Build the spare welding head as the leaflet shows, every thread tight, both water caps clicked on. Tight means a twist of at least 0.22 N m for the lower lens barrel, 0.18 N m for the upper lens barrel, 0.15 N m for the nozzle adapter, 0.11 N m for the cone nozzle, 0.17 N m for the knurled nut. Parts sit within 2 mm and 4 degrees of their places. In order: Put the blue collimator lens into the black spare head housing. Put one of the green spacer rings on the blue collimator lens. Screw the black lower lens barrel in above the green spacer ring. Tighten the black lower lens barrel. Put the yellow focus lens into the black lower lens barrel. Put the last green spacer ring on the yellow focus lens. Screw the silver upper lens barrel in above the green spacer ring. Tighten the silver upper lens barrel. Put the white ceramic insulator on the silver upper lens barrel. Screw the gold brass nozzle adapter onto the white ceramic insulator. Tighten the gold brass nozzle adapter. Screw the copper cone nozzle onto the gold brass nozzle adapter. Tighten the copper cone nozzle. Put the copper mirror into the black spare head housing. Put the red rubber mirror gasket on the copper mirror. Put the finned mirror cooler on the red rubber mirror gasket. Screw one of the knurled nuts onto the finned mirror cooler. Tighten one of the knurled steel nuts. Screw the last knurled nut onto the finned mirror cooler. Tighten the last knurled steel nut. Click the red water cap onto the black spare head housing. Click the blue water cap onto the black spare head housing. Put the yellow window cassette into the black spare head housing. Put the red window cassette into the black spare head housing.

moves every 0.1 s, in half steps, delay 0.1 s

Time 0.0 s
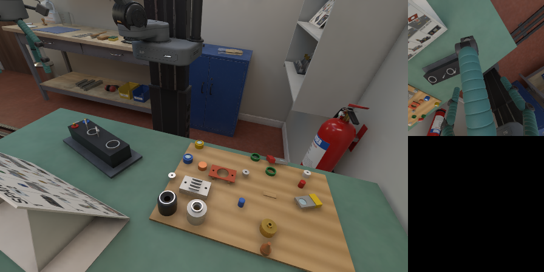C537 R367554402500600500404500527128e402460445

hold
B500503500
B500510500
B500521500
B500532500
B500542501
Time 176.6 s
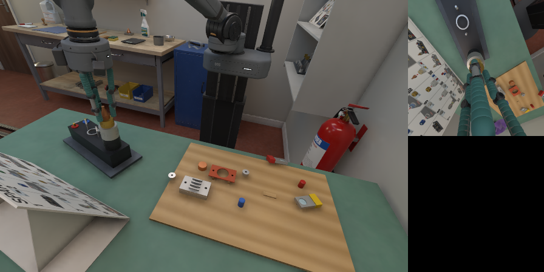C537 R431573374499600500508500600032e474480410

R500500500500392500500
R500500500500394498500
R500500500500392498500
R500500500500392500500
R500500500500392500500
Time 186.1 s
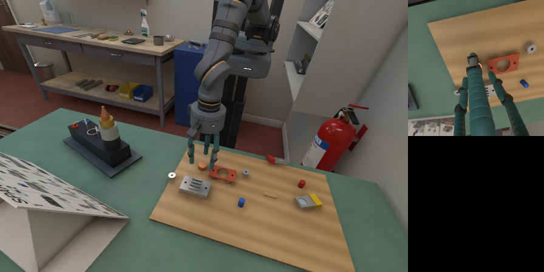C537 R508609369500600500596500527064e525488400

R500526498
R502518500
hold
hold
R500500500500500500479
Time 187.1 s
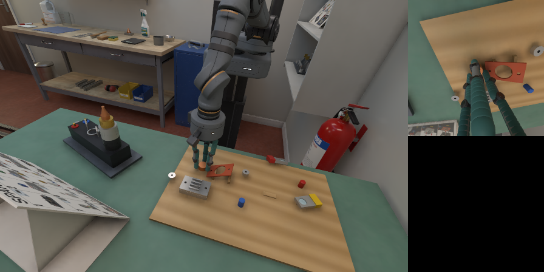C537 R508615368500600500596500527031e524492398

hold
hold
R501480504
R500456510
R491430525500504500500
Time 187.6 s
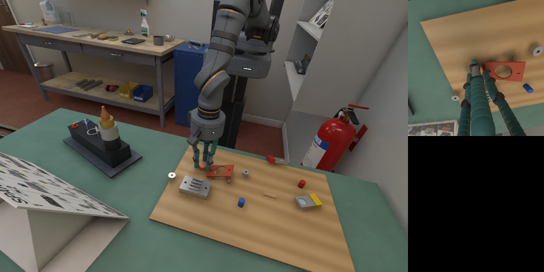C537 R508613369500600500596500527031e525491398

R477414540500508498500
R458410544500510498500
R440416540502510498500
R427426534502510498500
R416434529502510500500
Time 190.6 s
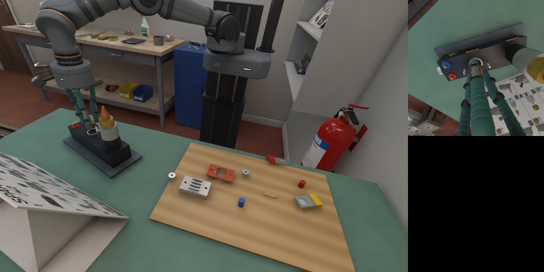C537 R408593390500600500599500487031e457501417

R500520500498502500500
R500514500
R500512500500500500500
R500510500
R500510500
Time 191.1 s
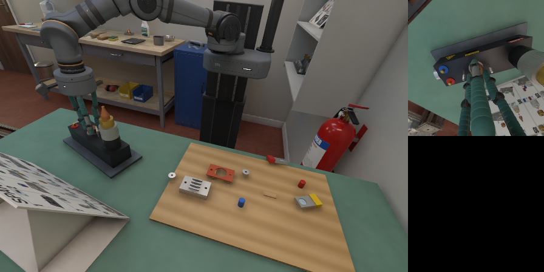C537 R408599390500600500599500487031e456504416

hold
hold
R500504500500500498512
hold
hold
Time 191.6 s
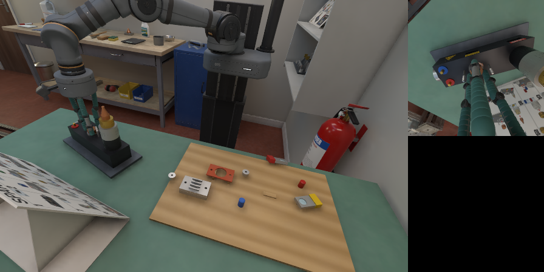C537 R408600390500600500599500487031e456505416

hold
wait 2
R500500500
hold
hold
R500478500
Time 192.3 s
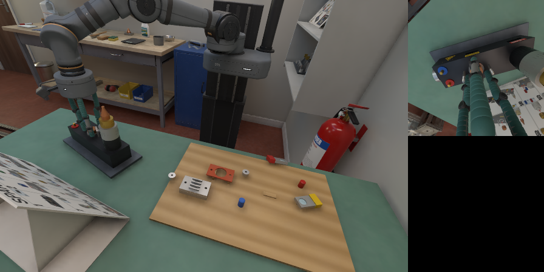C537 R408600390500600500599500487043e456505416

R501454496500498500540
R501426488500490502540
R507408479500482500540
R514398472500478500540
R525398469500474498540
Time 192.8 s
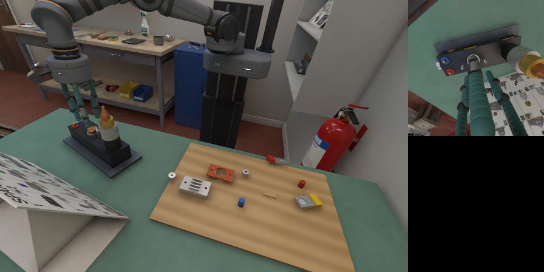C537 R408585388500600500600500494054e458497416

R542406468500472498540
R556414467500472500540
R575426465500472500500
R589442468502472498500
R598462470502472498500
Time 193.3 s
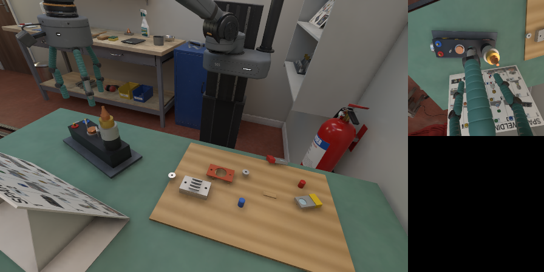C537 R421561379499600499598501519098e469481414

R604478471502474498500
R610492474500474498500
R609502478500472498500
R606512482502472498500
R606520482502474500500
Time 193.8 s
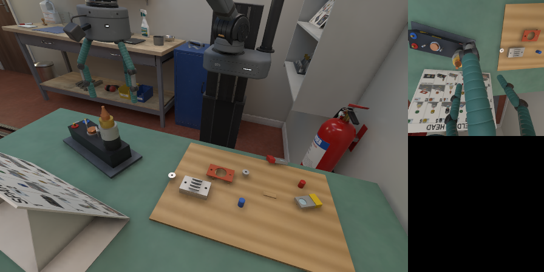C537 R449556372500600499590501543112e490469412

R606528482500474500500
R606534484500472498500
R603540487502472498500
R599544486502474500500
R597548486500474500500
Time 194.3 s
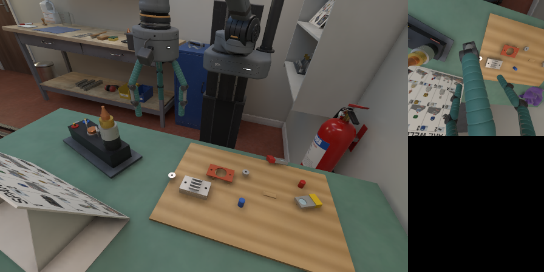C537 R477564368500600500576500565112e509465411

R597554488500472500500e557512483
R594558491500474498500
R592562491500474498500
R584566491500474500500
R581572493500472500500
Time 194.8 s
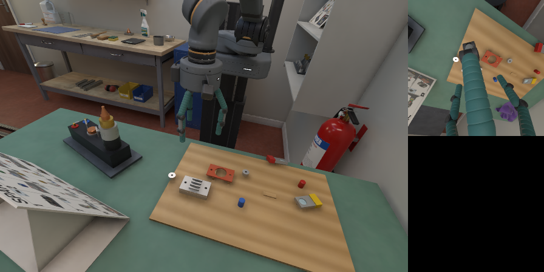C537 R503579365500600501557500582112e524468406

R577578492498472500500
R571582493498472500500
R558586496498474500500
R542586497498478500500
R525568497498486500500
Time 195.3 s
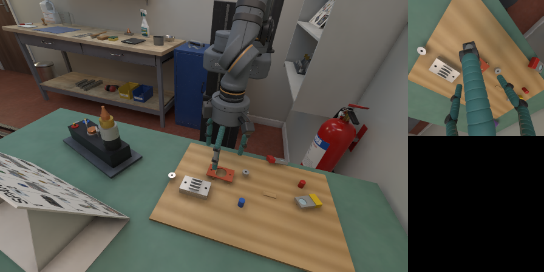C537 R523600364500600501535500594112e533479396

R511546498500492500500
R502522498
R500508500498500500500
R500500500
hold
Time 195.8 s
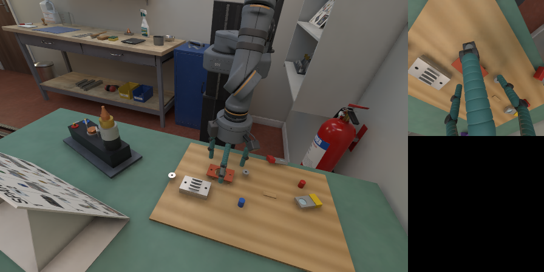C537 R526612363500600500528500596112e534487391

hold
hold
R491500502500502500500
R485500503500506500500
hold
R498500502
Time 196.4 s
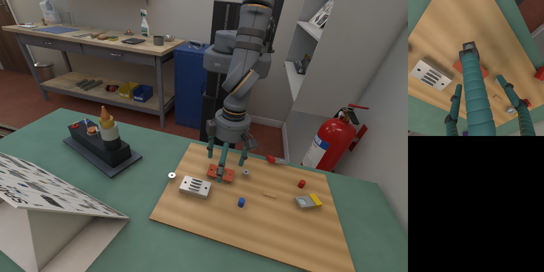C537 R525611364500600500530500595112e533486392

hold
R500500500
R500502500500500500480
R500512500
R500522502
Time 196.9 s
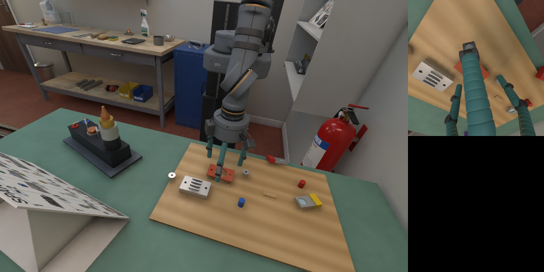C537 R524612364500600500530500595111e533486392

R500516500
hold
hold
R502500502500500500480
hold
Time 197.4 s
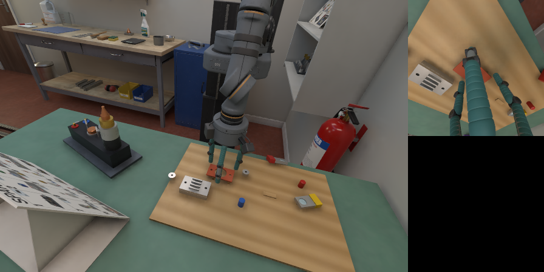C537 R524615364500600500530500595092e532489391

R500500500
hold
hold
hold
hold
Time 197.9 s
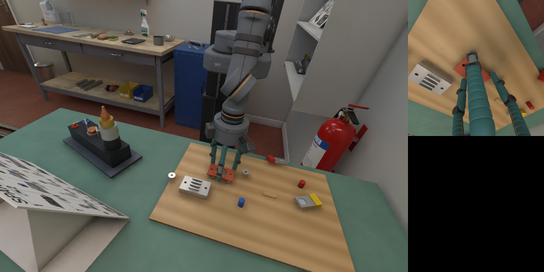C537 R525614364500600500530500595074e533489391

hold
R497482503
R495462513
R482444535500504500500
R466438556500506500500
